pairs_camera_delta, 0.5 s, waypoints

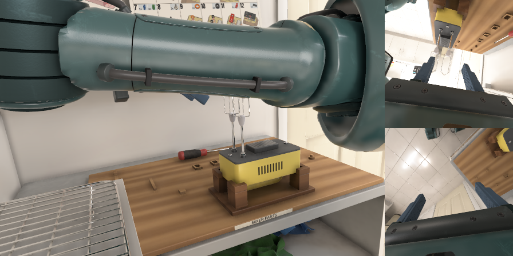R 481 -215 579, 9 97 25, -98 4 18, 110. L 7 -68 550, 77 50 40, -34 -20 92, 60. Base. Camera 1213, -9 -97 -25

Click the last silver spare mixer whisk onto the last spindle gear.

R: position x=+0 y=+0 z=+0 | L: position x=-4 y=-5 z=-2 rotation rx=-0.2 ry=+0.0 rz=-0.3 | base forward=+0 left=+0 turn_left=+0.0
